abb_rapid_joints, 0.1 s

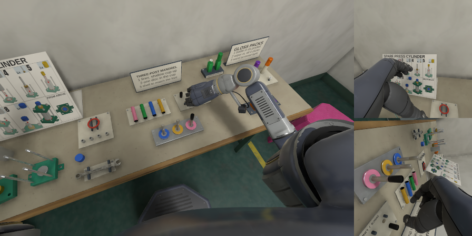R joints 72 42 -74 102 81 -77 -102, 468 -180 121, 58 15 -80, -27 96 -2, 16, tips 15 25 125, 15 68 125, 7 44 71, -10 41 63, -21 39 58. L joints 91 81 -32 133 80 -99 74, 366 322 406, 45 -25 -86, -76 -61 -22, 96, tips 15 12 123, 21 -106 124, 4 -106 125, -13 -107 122, -28 -104 102. Torso joints 589. Base. Head -14 59. Camera 98 -16 635, 50 -13 -86, -25 -97 0
T_ROB_R: MoveAbsJ [71.5,41.8,-74.1,102.2,80.9,-76.9,-101.7], vmax, fine, tool0;
T_ROB_R: g_MoveTo 15.8;
T_ROB_R: Set_thumb [14.6,25.3,124.8];
T_ROB_R: Set_index [15.0,68.1,125.5];
T_ROB_R: Set_middle [6.7,44.0,71.0];
T_ROB_R: Set_ring [-9.7,41.0,63.4];
T_ROB_R: Set_little [-21.5,39.0,57.6];
T_ROB_L: MoveAbsJ [91.0,80.9,-32.3,132.9,80.1,-99.2,73.8], vmax, fine, tool0;
T_ROB_L: g_MoveTo 96.0;
T_ROB_L: Set_thumb [15.0,12.0,123.1];
T_ROB_L: Set_index [21.1,-105.6,124.2];
T_ROB_L: Set_middle [4.0,-106.2,125.3];
T_ROB_L: Set_ring [-12.6,-106.9,121.5];
T_ROB_L: Set_little [-28.2,-104.4,102.2];
Set_torso [589.3];
Set_base [0.0,0.0,0.0];
Set_head [-14.5,58.8];

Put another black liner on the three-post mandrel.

T_ROB_R: MoveAbsJ [64.1,45.5,-69.9,91.0,84.4,-74.6,-106.9], vmax, fine, tool0;
T_ROB_R: g_MoveTo 16.1;
T_ROB_R: Set_thumb [14.8,25.1,124.8];
T_ROB_R: Set_index [14.6,67.8,125.4];
T_ROB_R: Set_middle [5.7,44.0,72.6];
T_ROB_R: Set_ring [-9.7,41.1,64.8];
T_ROB_R: Set_little [-21.5,39.0,59.0];
T_ROB_L: MoveAbsJ [91.1,80.9,-32.1,133.0,80.2,-99.2,73.8], vmax, fine, tool0;
Set_base [-0.1,-0.1,0.0];
Set_head [-14.4,58.8];
